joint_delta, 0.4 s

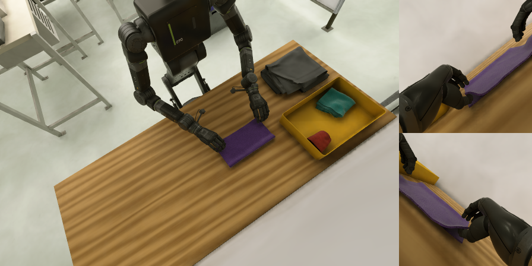R joints 0 18 -20 96 9 -10 8, 505 -129 842, 63 23 -74, 70 25 67, 26, tips 15 26 124, 21 68 125, 4 67 125, -13 68 122, -27 70 109. L joints 6 28 -34 96 -38 -14 65, 500 121 841, 63 -23 -74, -70 26 -67, 27, tips 15 -26 124, 21 -68 125, 4 -68 125, -12 -68 122, -28 -70 110. Torso joints 372. Base. Camera 800 -305 1786, -41 12 -91, 54 83 -14

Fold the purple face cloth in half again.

R450513516553496496500501t500499501i501500500m500500500r500500500l500500500 L450519518554494492496500t500501500i500500500m500500500r500499499l500500500 B500500500
